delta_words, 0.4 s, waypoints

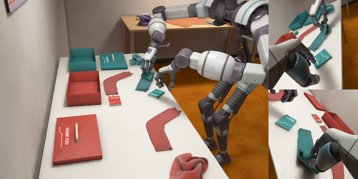R 117 721 1643, -1 100 1, -66 0 -75, 6, tips 22 46 152, 30 72 154, 6 73 154. L 205 688 1342, -1 100 0, 72 1 -70, 41, tips 21 -28 154, 30 -88 155, 6 -89 155. Base. Camera 789, 1 47 88, 100 -2 0

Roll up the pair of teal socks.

R left 15 up 8 near 22 tipaway 9 ccw 8 tipright 7 close 6t500507498i500495498m500498499 L right 5 up 2 near 11 tipaway 0 open 1t500500500i500501500m500500500
